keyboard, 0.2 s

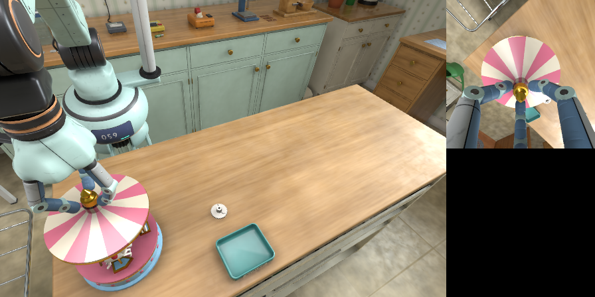R -209 333 212, 0 100 0, 64 0 77, 31, tips 0 -23 146, 20 11 146, -21 12 147. Base. Camera 548, 2 71 70, 100 -3 0

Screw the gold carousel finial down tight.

> q24
